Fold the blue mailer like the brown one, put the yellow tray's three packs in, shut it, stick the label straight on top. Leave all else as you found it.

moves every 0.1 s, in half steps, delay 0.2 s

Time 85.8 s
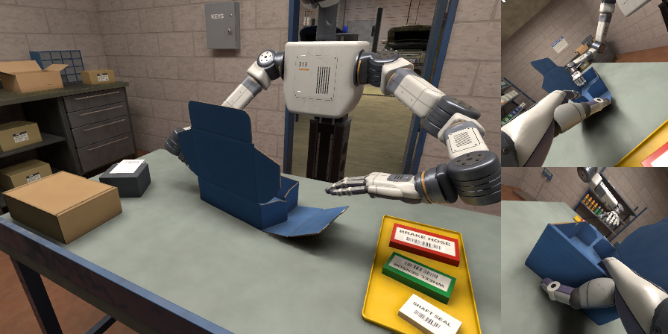C523 R474612450522595480578470445001t586517601i519532598m506534596r491532592l478541597e462581547 L561588386471592525571538441073t559474621i521388622m504383624r486377615l466386595e623547428

Lt487516497r501509503l502504503
Lt501505499i500501501r500502501l500499500
Lt521487499i501497499m500514501r500509502l502507504
Lt520484500i501504501m499517501r499517503l499512506
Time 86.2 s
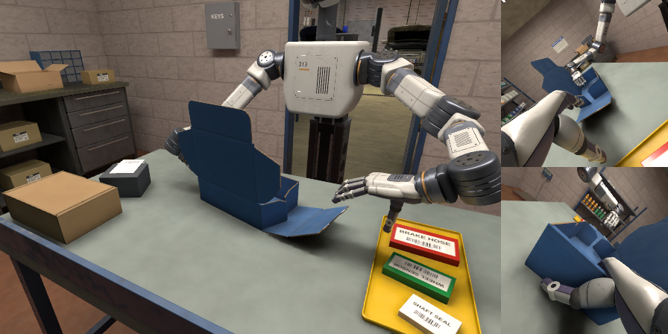C523 R474612450522595480578470445001t586517601i519532598m506534596r491532592l478541597e462581547 L561588386471592525571538441096t521512623i521398625m504393626r488392621l471395602e623547428

Lt516491499i501508502m499517501r499517503
Lt505504499i500509502m500516499r500516501l498508503
Lt503505499i500507501m500513499r501511500l500506502
Lt503498499i500505500r501508499l501506502
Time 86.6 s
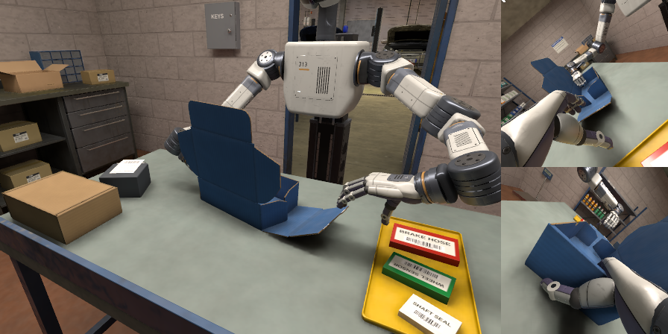C523 R474612450522595480578470445001t586517601i519532598m506534596r491532592l478541597e462581547 L561588386471592525571538441076t542500623i522404627m503413627r487410624l470407608e623547428

Lt508490497i500505500r500506498l502506501
Lt511487496i500506500r500505498
Lt511490496i500506500r500504498
Lt510494496i500506500l501504500
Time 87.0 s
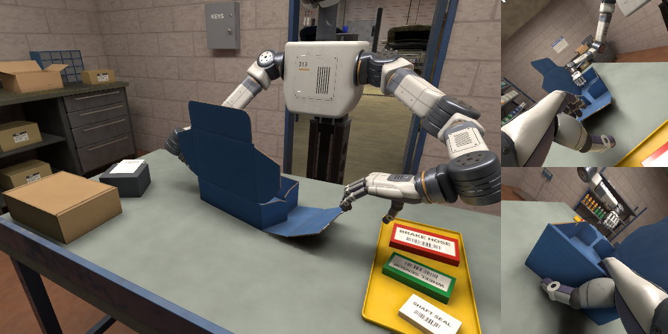C523 R474612450522595480578470445001t586517601i519532598m506534596r491532592l478541597e462581547 L561588386471592525571538441062t550494621i522411627m504422626r487421622l471414609e623547428

Lt510497496i500505499l501505500
Lt510498496i499504499
Lt510499496i499504499
L484506501t510498495
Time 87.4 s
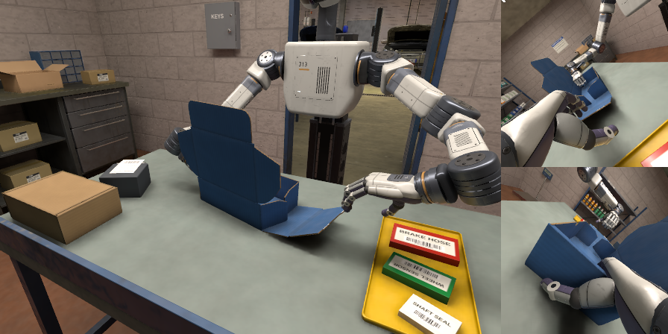C523 R474612450522595480578470445001t586517601i519532598m506534596r491532592l478541597e462581547 L561588386471592525571538441052t563488616i521418626m504422626r487423621l472419609e623547428

L456512516499502497500t510498494
L427516533497502496500t509498494e494508499
L412518541496504496500t509498494
L414518542t509498494
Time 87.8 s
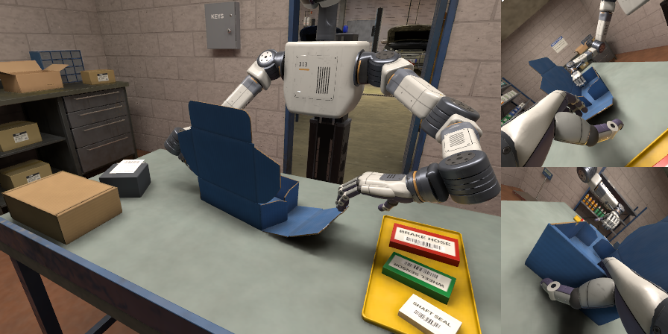C523 R474612450523595480578470445001t586517601i519532598m506534596r491532592l477541597e462581547 L554589390472593524571537440049t575485609i521420626m504422626r487423621l472419609e623548428

L416524543497502496500t509498494
L418532542496502496500t508497494
L425544543496504496500
L435548541497504496500e473518504
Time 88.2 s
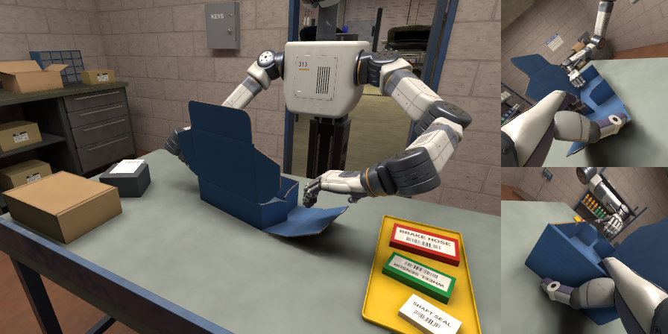C523 R474612450522595480578470445001t586517601i519532598m506534596r491532592l477541597e462581547 L538593399475594522571533437046t586483602i521420626m504422626r487423621l472419609e618552429

L443536536e480512503
L451516531
L452508532
L465498525
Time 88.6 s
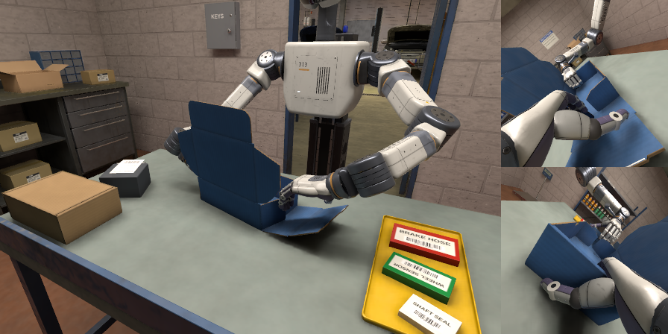C523 R474612450523595480578470445001t586517601i519532598m506534596r491532592l477541597e462581547 L527599408477595521570531436045t589481599i521420626m504422626r487423621l472419609e614555430

L494468499502500501500
L524442470
L548440450504500502500
L558458442505500503500
